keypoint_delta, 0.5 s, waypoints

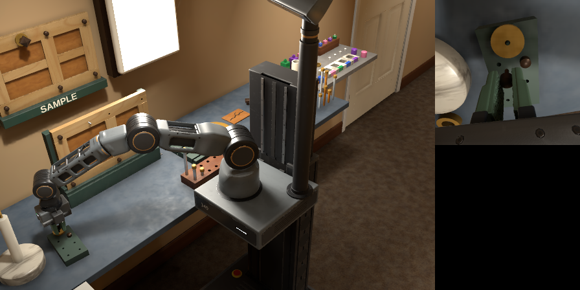R -577 1062 1134, -4 100 5, 78 0 63, 14. Base. Camera 1964, -3 56 83, 100 5 0

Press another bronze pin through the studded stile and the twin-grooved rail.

R613450579436459605412456590 B500500500
